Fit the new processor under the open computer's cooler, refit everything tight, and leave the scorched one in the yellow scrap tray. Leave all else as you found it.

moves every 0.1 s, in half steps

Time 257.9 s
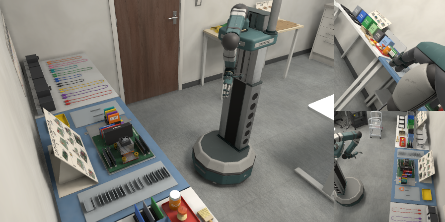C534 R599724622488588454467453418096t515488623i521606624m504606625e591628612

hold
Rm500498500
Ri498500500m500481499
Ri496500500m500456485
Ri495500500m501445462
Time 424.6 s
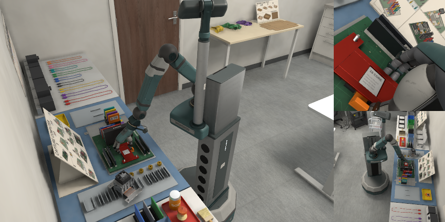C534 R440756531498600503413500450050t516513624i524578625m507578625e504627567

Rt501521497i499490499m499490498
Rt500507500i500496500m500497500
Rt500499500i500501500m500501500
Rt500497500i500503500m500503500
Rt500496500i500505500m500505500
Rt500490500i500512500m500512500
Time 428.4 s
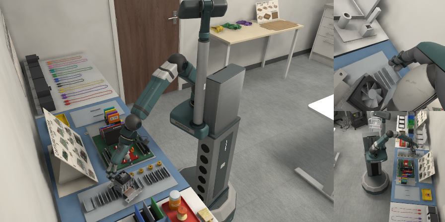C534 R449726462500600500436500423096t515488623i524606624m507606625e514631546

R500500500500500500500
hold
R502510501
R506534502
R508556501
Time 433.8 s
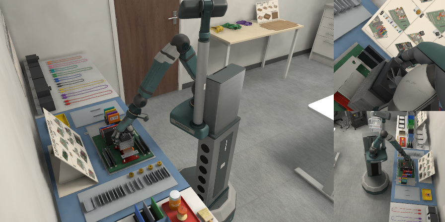C534 R444734526500600500413500451074t515503625i524592625m507592625e519616573

hold
R502510501
R503520499502498501500
R501520498
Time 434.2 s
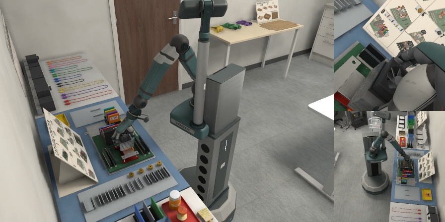C534 R444736526500600500413500450074t515503625i524592625m507592625e517617572

R501512498
R502506501
R502506501
R500506500
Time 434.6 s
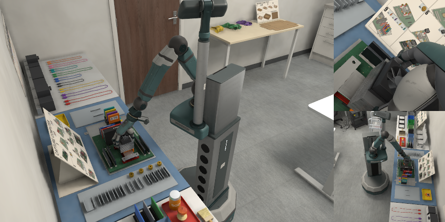C534 R444739526500600501414500450074t515503625i524592625m507592625e516618571

R500506500
hold
hold
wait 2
R502506501
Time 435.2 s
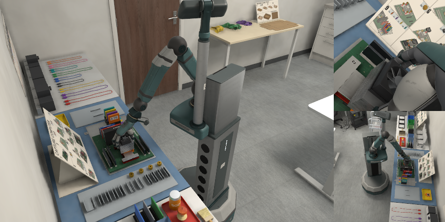C534 R444740526500600501414500450074t515503625i524592625m507592625e515619571

R502514501
R500512500
R500504500
hold
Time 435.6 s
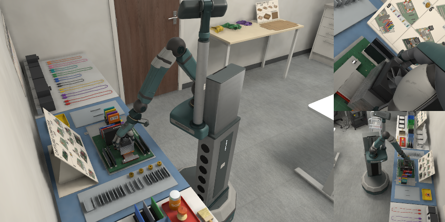C534 R444742526500600501414500450074t515503625i524592625m507592625e514620570

hold
R500500500t500518500i499490501m500491500
Rt500501500i500500501m500499500
Rt500498500i500502500m500502500
Rt500496500i500504500m500504500
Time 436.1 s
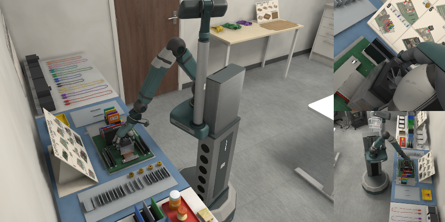C534 R444742526500600501414500450078t515501625i524593626m507593625e513620570

R502498501500500500500t500490500i500510500m500510500
Rt500486498m500514500
Rt500490498i500508498m500510499
Rt500496499m500504500
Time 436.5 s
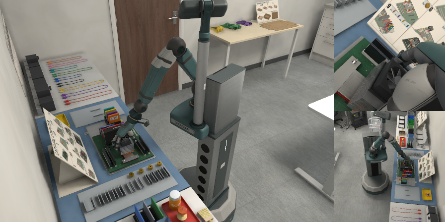C534 R444742526500600500414500450096t515488623i524603625m507606625e514620570

hold
Ri500501500
R500496500
R500486500
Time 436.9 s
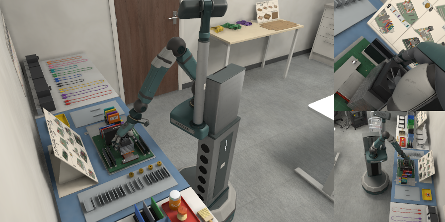C534 R444742526500600501414500450096t515487623i524606624m507606626e514619570

R500470500
R500454500
R500444500
R500440500
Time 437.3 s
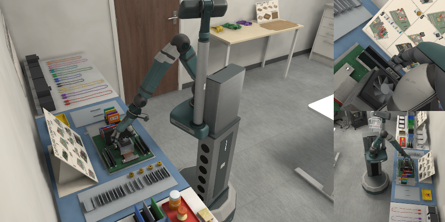C534 R444732526500600500414500450096t515487623i524606624m507606626e519616573

R499452502
R499474502
hold
hold
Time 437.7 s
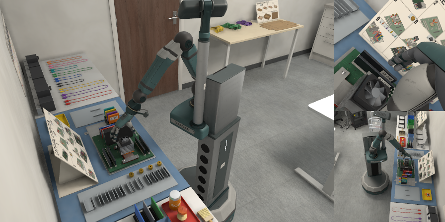C534 R444727526500600501414500450096t515487623i524606624m507606626e523614575

hold
Ri498500500m499493500
Ri496500500m498470495
Ri493500500m498446475
Ri493500500m500448458
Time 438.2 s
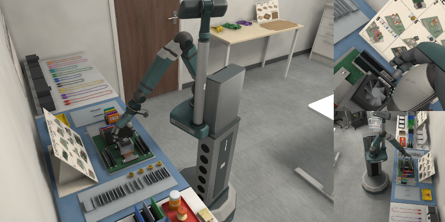C534 R444727526500600501414500450088t515487623i520606624m504574619e523614575

Rm502469456
hold
hold
Rm500500496
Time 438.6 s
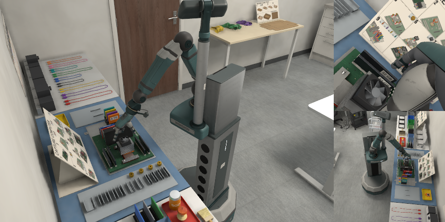C534 R444727526500600501414500450072t515487623i515604624m506544576e523614575

R503500497t500506501i500494501
R518508486500496500500t500512501i500487501m500500499
R536516473500490500500t500513501i500488500
R554526458500486500500t500513500i500493499
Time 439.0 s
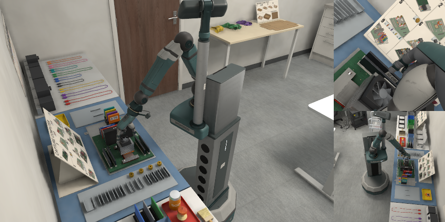C534 R447729523500600501415500447054t515498624i515591626m506544574e523614574

R567530446500482500500t500513500i500492499
R576534441500480500500t500513500i500488500
R577536437498478499500t500513500i500488500
R578536435498478499500t500511500i500489500
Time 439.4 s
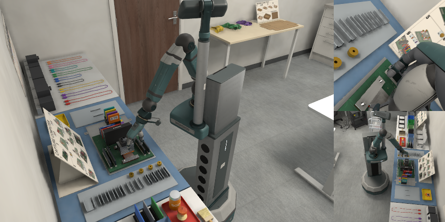C534 R461736512500600500423500436034t515513624i515580625m506544574e524615569

R580536436498478499500t500506500m500500499
R576536439498478499500t500501500m500500501
R571538443498480499500t500502500m500500501
R551544461498486499500t500506499i500492499m500500499
